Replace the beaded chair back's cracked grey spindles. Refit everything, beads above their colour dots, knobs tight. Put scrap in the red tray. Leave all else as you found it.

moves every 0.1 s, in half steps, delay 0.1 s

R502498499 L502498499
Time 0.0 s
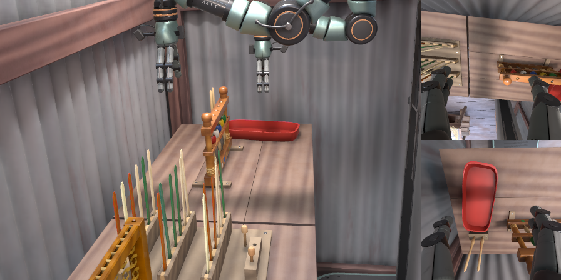C521 R539602653500600500486500401126t500425646i512574647m488574647e617559643 L471570552500600500514500599126t500575645i512426647m488426647e546537539

B495501499
B482502496
B466504493
B455505491
B452506490
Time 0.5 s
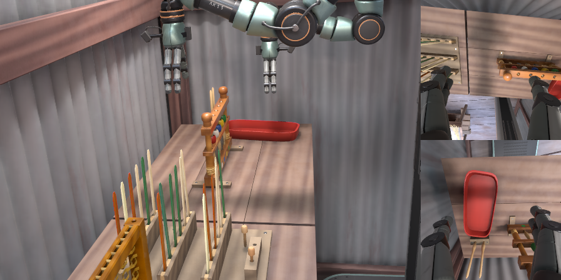C521 R551602651501600500484500401126t500425646i512574647m488574647e631559639 L482571552501600500515500599126t500575645i512426647m488426647e557538537

B458505491
B473504494
hold
hold
hold
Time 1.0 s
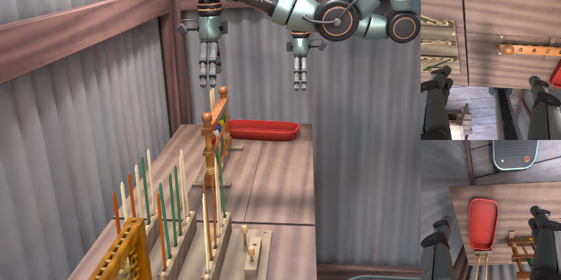C521 R568601648499600500483500402126t500425646i512574647m488574647e644559636 L497569550499600500517500598126t500575645i512426647m488426647e569537535

hold
hold
hold
hold
hold
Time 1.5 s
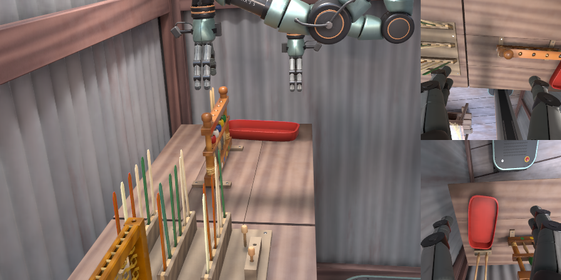C521 R566602649500600500483500402126t500425646i512574647m488574647e643559636 L495570551500600500517500598126t500575645i512426647m488426647e568538535

hold
hold
R492494498t500505500i500495500m500495500 L501498502t500495500i500505500m500505500
R489488495t500512500i500488500m500488500 L505496503t500488500i500512500m500512500
R474480490500508500500t500511500i500489500m500489500 L505496505500508500500t500488500i500512500m500512500
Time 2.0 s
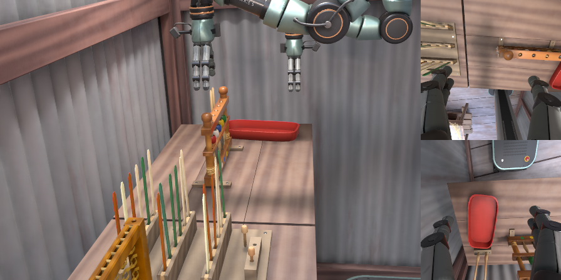C521 R564601649500600500483500402120t500431646i512568647m488568647e641559635 L494570552500600500517500598121t500569646i512432647m488432647e568537535

R456474487500516500500t500510499i500490499m500490499 L502498509500516500500t500490500i500511500m500511500
R438468485500524500500t500507499i500490499m500490499 L497500512500524500500t500493500i500511500m500511500
R430466485500530500500t500506500i500489500m500489500 L494502515500532500500t500495500i500511500m500511500
R428464483500532500500t500506500i500488500m500488500 L496500516500536500500t500495500i500511500m500511500
R430462481500534500500t500506500i500487500m500487500 L498498516500536500500t500494500i500511500m500511500
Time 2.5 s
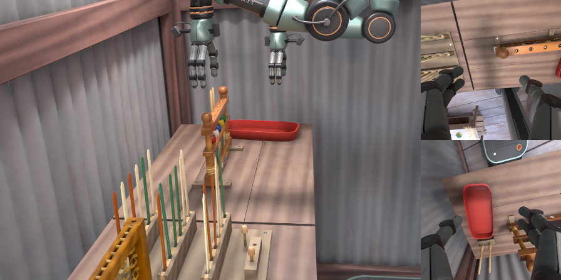C521 R547593645501600500461500408090t500443646i512551647m488551647e623557630 L493571555501600500541500591090t500557646i512449647m488449647e567536538

R432462484502534500500t500508500i500488500m500488500 L499498514500534500500t500492500i500511500m500511500
R432462484501534502500t500508500i500488500m500488500 L501498515502534500500t500492500i500511500m500511500
R428462483500534502500t500509500i500488500m500488500 L500498516502536500500t500491500i500512500m500512500
R428462483500534500500t500509500i500490500m500490500 L498498516500536500500t500491500i500512500m500512500
R430462483500534500500t500509500i500495500m500495500 L496500516500536500500t500491500i500505500m500505500
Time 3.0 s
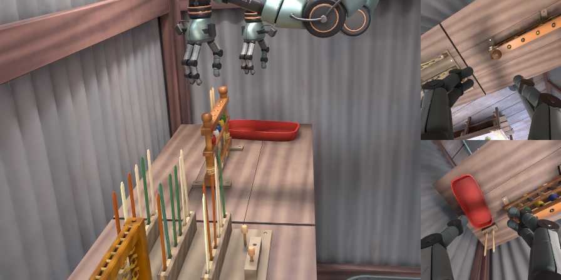C521 R530584641501600500436500423063t500454646i512534647m488534647e606551628 L492571559501600500566499575065t500546646i512464647m488464647e567534540

R430462483500534502500t500511500i500496500m500496500 L496500516500536502500t500491500i500505500m500505500
R432464484500534502500t500511500i500498500m500498500 L499498514500534502500t500489500
R434464482500532502500t500507499i500492499m500492499 L501498515500534500500t500497499i500505499m500505499
R440466484500532502500t500502500i500499500m500499500 L501498513500534500500t500486496i500513497m500513497
R447470487500534502500t500507499i500495499m500495499 L500498510500534500500t500496499i500502499m500502499
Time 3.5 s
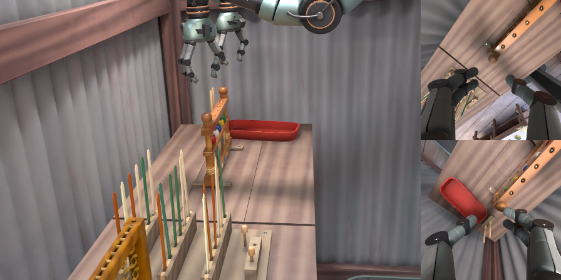C521 R509574635500600500413500450041t500468645i512526646m488526646e585537628 L491571563500600500589500546041t500532645i512474646m488474646e566532543

R465478492500534500500t500502500i500503500m500503500 L500498508500534500500t500486497i500507498m500507498
R479486495500538500500 L501498504500540500500t500502501i500493501m500493501
R492494498500560502500 L502498500500562500500
R500496500501584502500 L504496499502588500500t500506502
R504498499500594500500 L504498499502600500500i500497501m500497501
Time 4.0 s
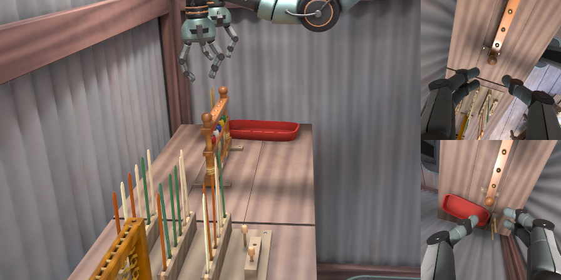C521 R502571634500600500400500500041t500470645i512529646m488529646e580531628 L490571565500600500600500494040t500529645i512472646m488472646e565531543

R504496499500598500500 L502498499500602500500
R504498501500600500500 L502498500500602500500
R502498500500598500500 L502498500500600500500
R502498500500596500500 L502498499500602500500
R502498499502600500500 L504498499500606500500
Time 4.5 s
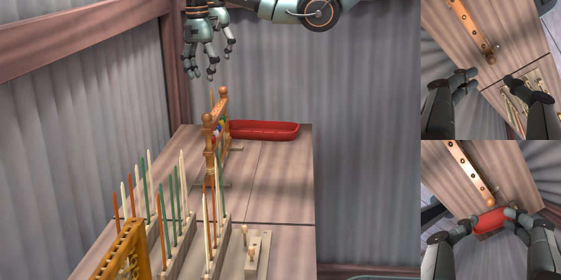C521 R502571634500600500433501574042t500470645i512529646m488529646e580531629 L490571565500600500561500421042t500530645i512471647m488471647e565531543

R504498499502598500500 L504498499500602500500
R504498499500598500500 L504498499500602500500
R504498499500600500500 L502498500500604500500
R502498500500600500500 L502498500500604500500
R502498500500598500500 L502498500500602500500
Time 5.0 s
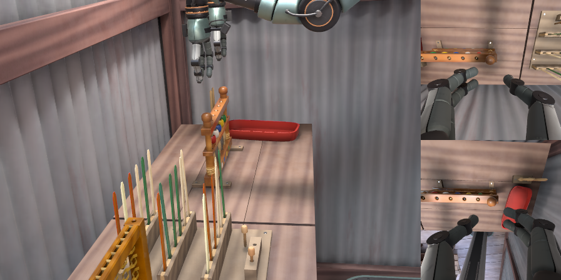C521 R503571634501600500528500596042t500470645i512529646m488529646e580531629 L490571565501600500460500409042t500530645i512471647m488471647e565531543

R502498500500598500500 L502496499500602500500
R504498499500598500500 L502496499500602500500
R504496499502600500500 L504498499502604500500
R502496499502598500500 L504498499502602500500
R502498499500592500500 L502498499500596500500
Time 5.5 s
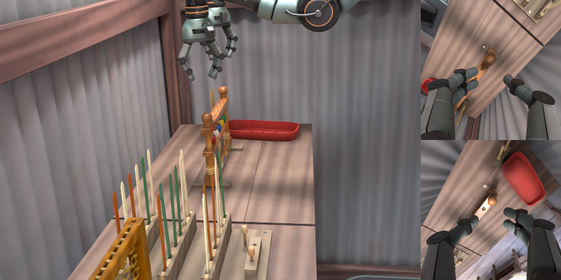C521 R503571634500600500593500536042t500470645i512529646m488529646e580531628 L490571565501600500402501480042t500530645i512471647m488471647e565531543

R502498499500558500500 L502498499500562500500
R502498500500522500500
L504498501500504502500
hold
R504498499
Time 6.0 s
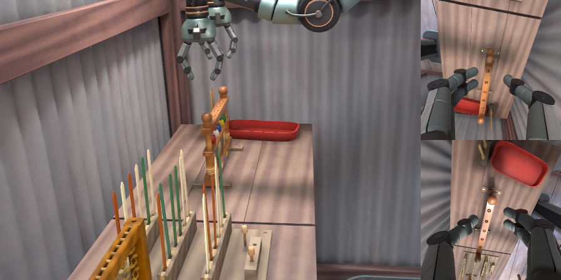C521 R502571634500600500599500510042t500470645i512529646m488529646e580531629 L490571565500600500400500508042t500530645i512471647m488471647e565531544

L502498499
hold
R504498499 L502496499
R506496499 L505496497
R506496499
hold
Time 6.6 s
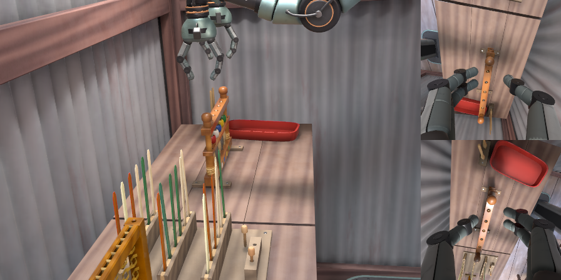C521 R503571634501600500599499511042t500470645i512529646m488529646e580531628 L491571564500600500400500508042t500530645i512471647m488471647e566532543

hold
hold
R502504499e498504501 L504504501e494502499
R502520499e498518501 L504520501e494516499
R502536499e498532501 L504536499e496530499
R502546500e500538502 L502546499e497538497
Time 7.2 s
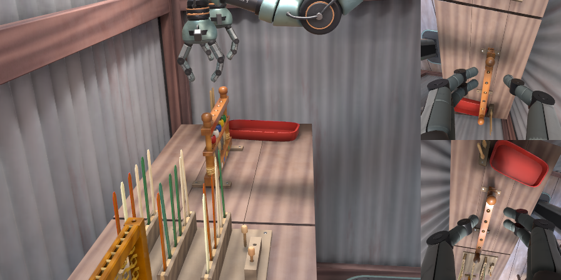C521 R503574634500600500599500511042t500470645i512529646m488529646e581536628 L491574565500600500400500508042t500530645i512471647m488471647e566536543

R502548500e500540502 L502548499e497538497
R504538501e498538501 L502540499e494534499
R504536499e498538501 L504536499e494536499
R504536499e496538501 L504536501e494536499
R502528499e496534501 L502528500e494532501
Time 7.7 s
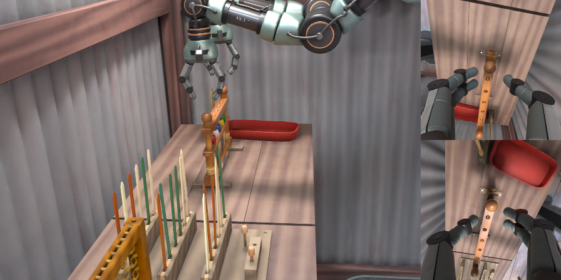C521 R503587634500600500599500511042t500470645i512529646m488529646e581547628 L491587564500600500400500508042t500530645i512471647m488471647e566547543

R502514500e493522502 L502514499e492520500
hold
hold
hold
hold
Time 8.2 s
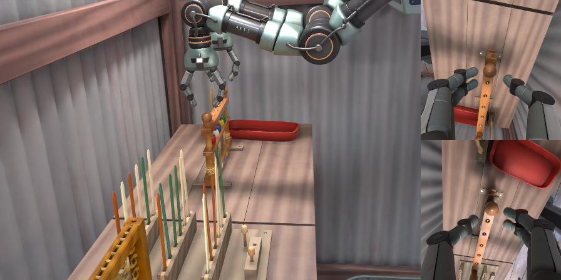C521 R503590634500600500599500511042t500470645i512529646m488529646e580550628 L491590564500600500400500508042t500530645i512471647m488471647e566550543

R502506500 L503506503
R501516502500502500500 L503514503500502500500
R503526503500504502500 L503526503500504500500
R506532501 L503532503500504500500
R506532501502502500500 L503532503500504500500
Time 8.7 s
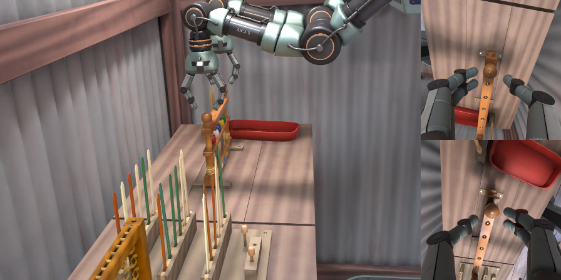C521 R503594635500600500600500509042t500470645i512529646m488529646e582552629 L491594565500600500400500510042t500530645i512471647m488471647e566551543

R504528501 L504526501
R502518500 L504520499
R502510500 L502510500
L502502500
hold
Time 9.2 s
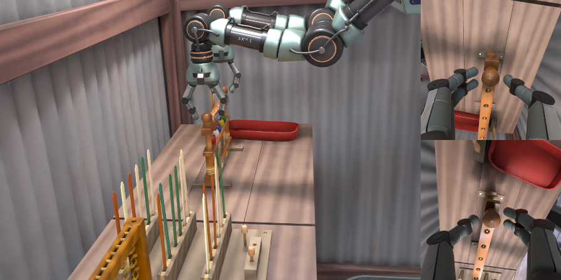C521 R503600635500600501600500508042t500470645i512529646m488529646e583553629 L491600566500600500401500511042t500530645i512471647m488471647e567552543

R504498499
hold
Rt500503500i500497500m500497500 Lt500496500i500504500m500504500
Rt500504500i500496500m500496500 Lt500495500i500505500m500505500
Rt500504500 Lt500495500i500505500m500505500
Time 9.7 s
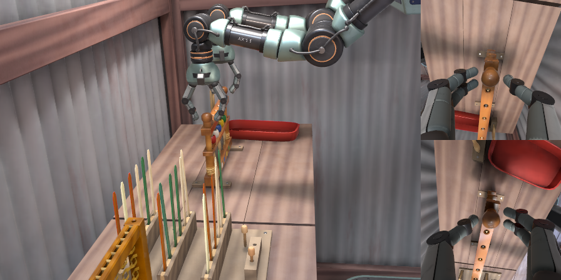C521 R504600635500600501600500508041t500471645i512529646m488529646e583553629 L491600566500600500401500511041t500529645i512471647m488471647e567552543

Rt500504500i500496500m500496500 Lt500495500i500505500m500505500
Rt500504500i500496500m500496500 Lt500495500i500505500m500505500
Rt500504500i500496500m500496500 Lt500495500i500505500m500505500
Rt500504500i500496500m500496500 Lt500495500i500505500m500505500
Rt500499500i500496500m500496500 Lt500501500i500502500m500505500
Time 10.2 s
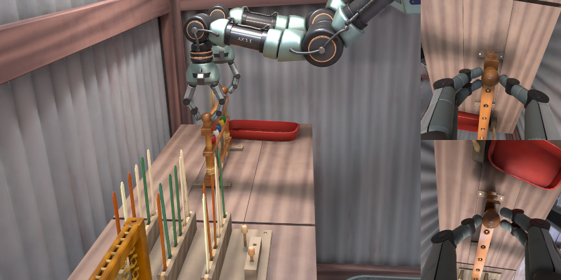C521 R504600635500600501600500508028t500477645i512523646m488523646e583553629 L491600566500600500401500511026t500522646i512479647m488479647e567552543

Ri500496500m500496500 Lt500501500i500500499m500505500
Ri500496500m500496500 Lt500493497i500506498m500504498
Ri500496500m500501500 Lt500479492i500515495m500512495
Ri500499500 Lt500475489i500518493m500516493
Rt500511497i500493498m500492498 L502498499i500517494m500515494
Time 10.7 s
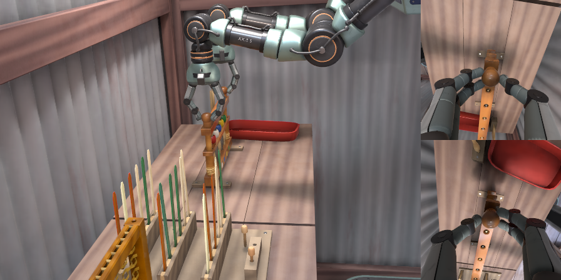C521 R504600635500600501600500508026t500476645i512518647m488520646e583553629 L491600566500600500401500511021t500520645i512481646m488483646e567552543

Rt500520492i500485494m500484494
Rt500521492i500483494m500482494 Lt500478490
Rt500520492i500483494
Rm500483494
R502496499500494502500 L504498499500494500500t500476489i500519493m500516493
R502496499500486502500 L504498499500486500500t500474487i500521492m500518492
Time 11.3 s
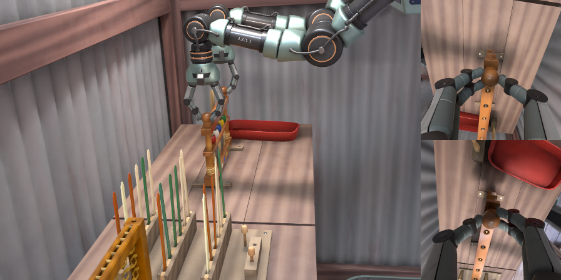C521 R504600635500600500600500509021t500479644i512517646m488518646e583553629 L491600566500600500401500511020t500520645i512481646m488483646e567552543

R502496499500478500500t500521491i500482493m500482493 L504498499500478500500t500471485i500523490m500521491
R502496499500466500500t500524489i500480491m500480492 L504498499502466500500t500469484i500524490
R502496499500436500500t500527487i500478490m500478491 L504498499502434500500
R502496499500406500500t500528486i500477489m500477490 L504496499500404500500t500470484
R502496499500392500500t500526488i500479491m500478491 L504496499500392500500
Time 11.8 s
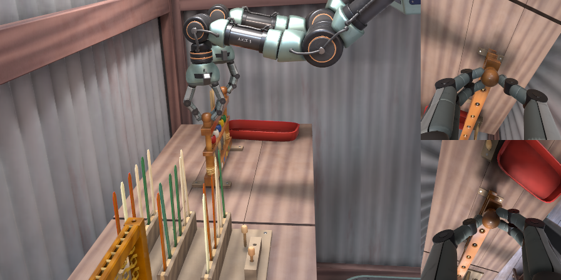C521 R503600635500600500589500546020t500480644i512516646m488517646e583553629 L491600566500600500404500471020t500519645i512481646m488484646e567552543

R502496499500388500500t500520492i500484494m500483494 L504498501500388500500
R504496499500390502500t500519492 L506496501500390500500
R504496501500388502500 L506496501500388500500
R504496501500390500500t500523490i500481492m500481492 L505498503500390500500
R502496500500390500500t500522491i500482493m500481493 L505496503500388500500
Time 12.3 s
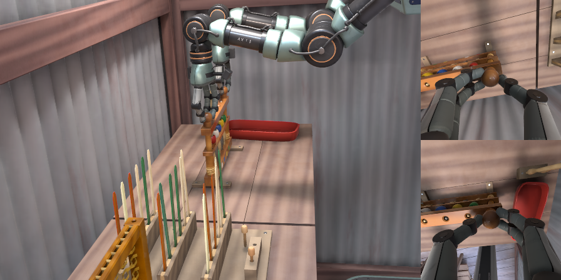C521 R503600635499600500515500599021t500479644i512517646m488518646e583553629 L491600565500600500466500406020t500519645i512481646m488484646e567552543

R502496500500390500500t500521491i500483493m500482493 L505496503500388500500
R502496500500390500500 L505498505500388500500
R502496500500390500500t500523490i500482492m500481492 L505496505500390500500
R502496500500390500500t500520492i500484494m500483494 L503496505502390500500
R502496500500388500500t500521491i500483493m500482493 L502496507502388500500
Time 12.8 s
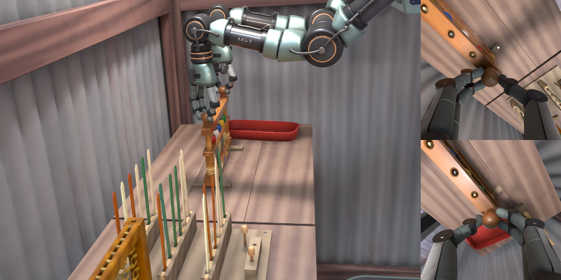C521 R504600634500600500423500564020t500479644i512516646m488517646e583553629 L491600565501600500563499422020t500519645i512481646m488484646e567552543

R501496502500390500500t500524489i500481492m500480492 L502496507500390500500
R501496502500388500500t500520492i500484494m500483494 L501496506500388500500
R501496502500390500500t500522491i500483493m500482493 L501496506500388502500
R501496502500392500500t500525489i500481492m500480492 L501496506500390502500
R501496502500390500500t500527487i500479491m500478490 L499496506500388500500
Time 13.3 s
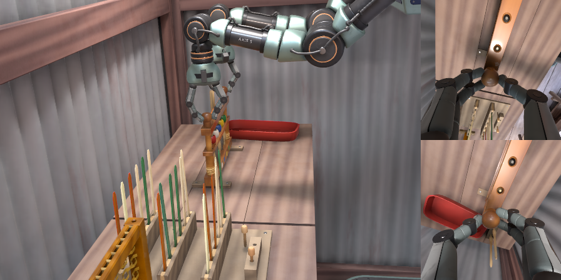C521 R504600635500600500406500467021t500479645i512516646m488517646e583553629 L492600565500600500599500515020t500519645i512481646m488484646e567552543

R501496502500390500500t500529486i500478490m500477490 L499496506500388500500
R500496500500390500500 L497496503500390502500
R500496500502390500500 L497496503501390502500
R500496500502392500500 L497496503501390502500
R500496500500392500500 L498496501500390500500
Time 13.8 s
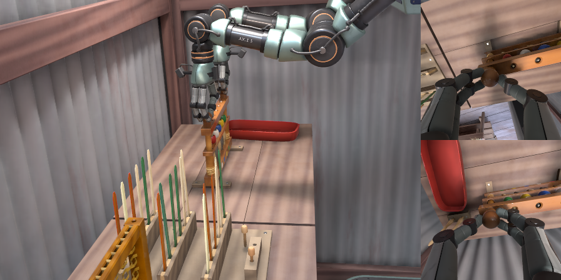C521 R504600635500600500481500402020t500480645i512516646m488517646e583553629 L492600565500600500537500593020t500519645i512481646m488484646e567552543

R500496500500390500500 L498496501500390500500
R500496500502390500500 L498496500500390500500
R500496500502390500500 L498496500500390502500
R500496500500388500500 L498496500500386502500
R502496499500396500500 L500496498500396500500
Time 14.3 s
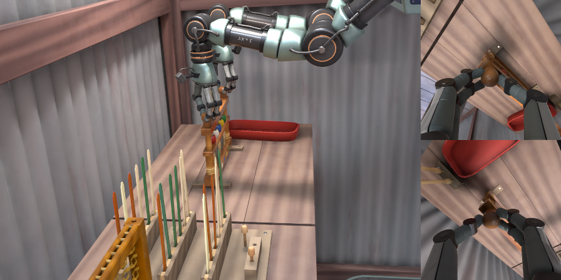C521 R504600635500600500581500441020t500480645i512516646m488517646e583553629 L491600566501600500431501573020t500519645i512481646m488484646e567552543

R502496499502436500500 L500498498502436500500
Rt500526488i500479491m500478490
Rt500521491i500483493m500482492
Rt500519492i500484494m500483493
hold
hold
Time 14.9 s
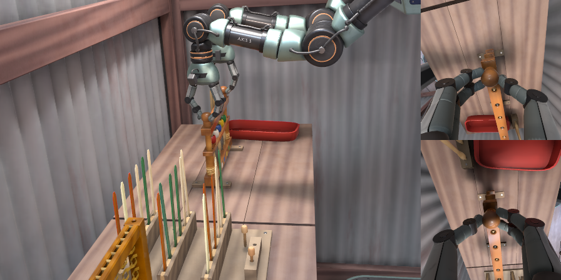C521 R504600635500600500597500476021t500479645i512517646m488518646e583553629 L491600566500600500409500541020t500519645i512481646m488484646e567552543

R500496498
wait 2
Rt500510496i500492497m500491497 Lt500484494i500513496m500511496
R500496498500502502500t500501500i500499500m500499500 L502496499500502500500t500499500i500501500m500501500
Rt500499500i500501500m500501500 L502498499500504500500t500501500i500499500m500499500
R502496499500504500500t500497500i500502500m500502500 L502498499t500502500i500498500m500498500
Rt500496500i500503500m500503500 L502498499500502500500t500503500i500497500m500497500
R502498499500510500500 L502498499500510500500m500497500
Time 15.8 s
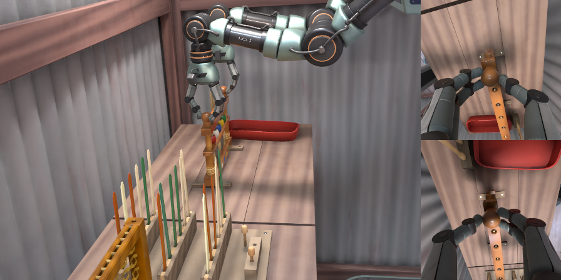C521 R503600635500600500597500474025t500477645i512519647m488520647e583553629 L491600566501600500410500543024t500522645i512479647m488482646e567552543

R502498499500546500500t500500499 L502498499500546500500i500498500m500497500
R502498499500584500500t500501500 L502498499500584500500t500500499
R504498499500602500500 L504498499501602502500m500498500
R504498501500604500500t500501500 L504498501501606502500t500501500m500498500
R502498500500604500500i500503499m500502499 L502498500500606500500t500502501i500499500m500498500
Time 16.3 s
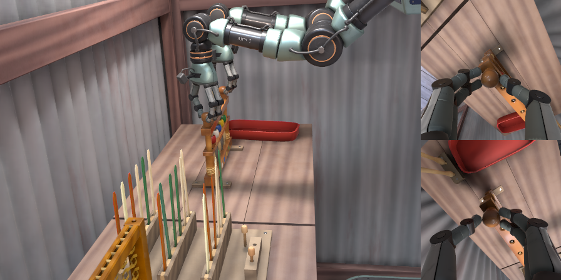C521 R503600635500600500563500423029t500476645i512521647m488522647e583553629 L491600565500600500452500588029t500523645i512476647m488478646e567552543

R502498500500608502500t500499501i500503500m500502500 L502496500500606500500
R502498500500606502500m500502500 L502498499500606500500m500499500
R504498499500604500500 L502498499500606500500
R504496499500604500500t500499500i500501500 L502498499500604500500
R502498499500606500500 L504498499500604500500
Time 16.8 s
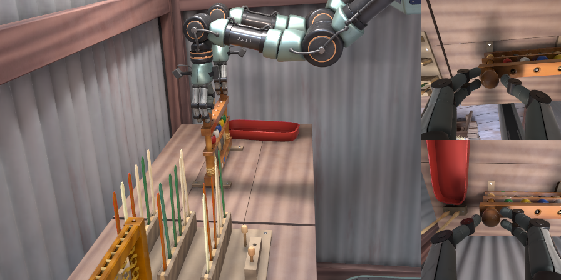C521 R503600635500600500479500402032t500475646i512524647m488524647e583553629 L491600566500600500539500592033t500525646i512475647m488476646e567552543

R502498499500606500500 L504498499500606500500
R502498500500606502500 L502496500502608500500
R502496500500608502500 L502496500502608500500
R504498499498604500500 L502498499500604500500
R504498499498604500500 L502498499500604500500
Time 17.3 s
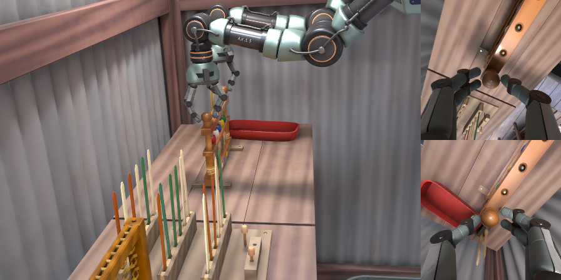C521 R503599635500600500404500474033t500474646i512525647m488524647e583553629 L491600566500600500600500508033t500525646i512475647m488476646e567552543

R502498500500606500500 L502498500500606502500
R502498500500606500500 L502498499500606502500
R502498499500604500500 L504498499500604500500
R502498499500606500500 L502498499500604500500
R502496499500606500500 L502498500500606500500
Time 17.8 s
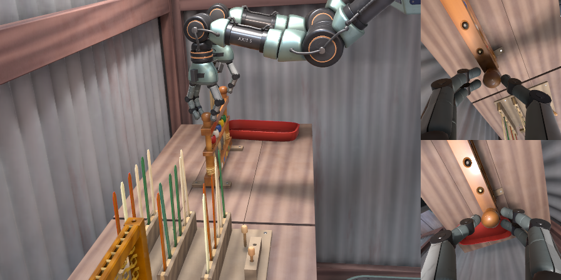C521 R503600635500600500425500566033t500474646i512525647m488524647e582552629 L491600566500600500562500422033t500525646i512475647m488476646e567552543

R502496500500606500500 L502498500500606500500
R502498500502606500500 L502498500500608500500
R502498500502604500500 L502498499500604500500
R504498499500604502500 L504496499500604500500
R504498499500606502500 L504496499500606500500
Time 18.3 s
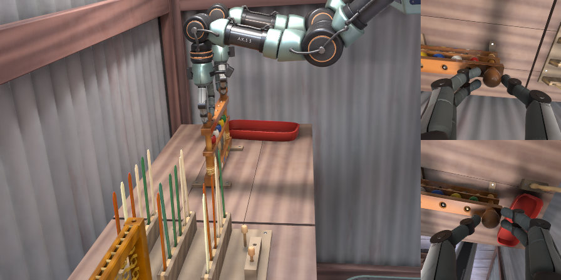C521 R503599635500600500514500599033t500474646i512525647m488524647e583553629 L491600566500600500468500405033t500525646i512475647m488476646e567552543

R502498499500604500500 L504498501500604500500
R502498499500604500500 L502498500500604500500
R502498500500604500500 L502498499500604500500
R502498500500604500500 L502498499500604500500
R502496500500598500500 L502498499500598500500
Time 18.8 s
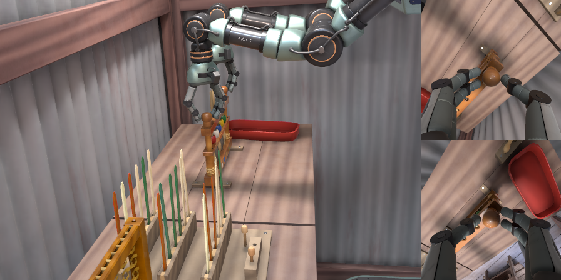C521 R503600635500600500586500551033t500474646i512525647m488524647e583553629 L491600566500600500406500465033t500525646i512475647m488476646e567552543

R504496499500562502500 L502498499502562500500
R504498499
hold
hold
hold
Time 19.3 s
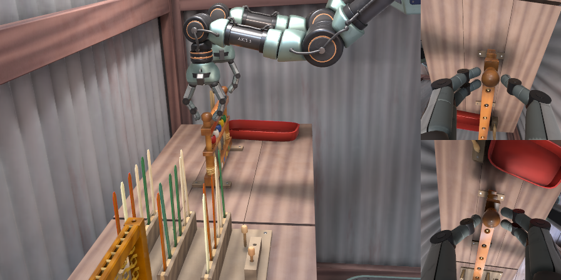C521 R503600635499600500600501507033t500474646i512525647m488524647e583553629 L491600565501600501401500512033t500525646i512475647m488476646e567552543

hold
R502498500
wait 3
Rt500505500i500495500m500495500 Lt500495500i500505500m500505500
hold
Rt500505500i500495500m500495500 Lt500495500i500505500m500505500
Rt500505500i500495500m500495500 Lt500499500i500505500m500505500
Rt500500499i500495500m500499500 Li500501500m500505500
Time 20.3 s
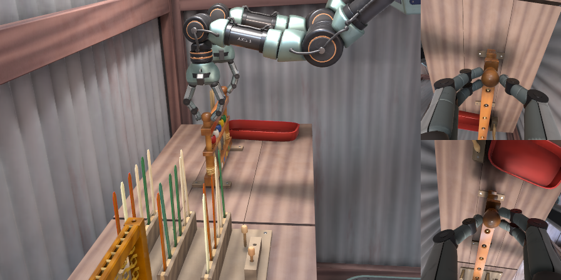C521 R503600635499600500600501507025t500478646i512520647m488521647e583553629 L491600565500600501401500512025t500522646i512479647m488480647e567552543

R504500501500498500500t500503499i500498499m500498499 L502496500500498500500t500496499i500502499m500501500
Rt500508497i500495498m500494498 L502498500t500491497i500506498m500504498
R502498500500490500500t500513496i500493497m500491497 L502498500500490502500t500486495i500509497m500507497
R502498499500454500500 L502498500500454500500m500508497
R502498499500416500500i500492497 L504496501500416500500i500510497
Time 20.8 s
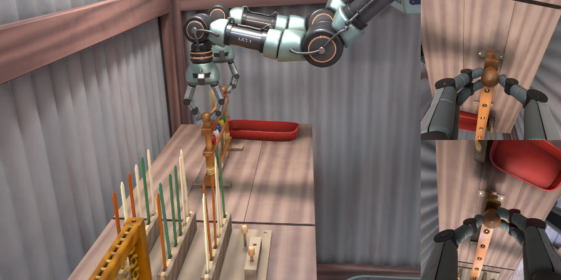C521 R503600635500600500597500523022t500480645i512518646m488519646e583553629 L491600565500600500400500495022t500520645i512480647m488482646e567552543

R504498501500400500500m500491497 L504496499500400500500m500508497
R504498501500394500500t500512496 L504496501500394500500
R504498501502392500500 L504496501500394500500t500486495i500510496m500509497
R504498501502394500500i500492497m500490497 L504496501500394500500
R504498501500396500500t500513495i500491497 L505496503500394500500
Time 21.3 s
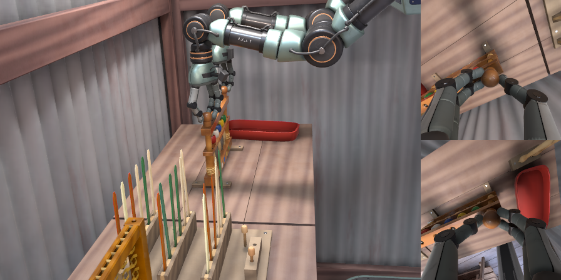C521 R503600634500600500536500593022t500480645i512518646m488519646e583553629 L491600565500600500447500415021t500520645i512481646m488482646e567552543

R503498503500394500500 L503496503500392500500i500510497
R503498503500394500500 L503496503500396500500
R501498502500396500500 L503496503500396500500
R501496502500394500500 L503496505500394500500
R501496504500396500500 L503496505500396500500
